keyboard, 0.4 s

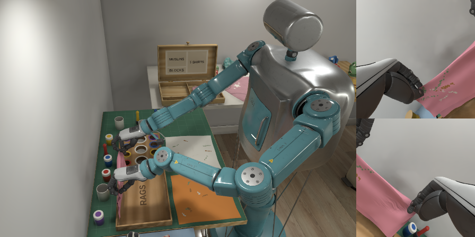R -197 762 805, -34 94 -5, -93 -34 -14, 0, tips 11 53 117, 20 37 120, 4 65 123. L -176 756 604, -34 94 -5, 93 34 14, 0, tips 15 -39 124, 21 -54 125, 4 -54 125. Base. Camera 1696, 2 59 81, 100 -4 0

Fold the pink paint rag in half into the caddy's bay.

R> d5 f20 w1 L> d6 f19 w1
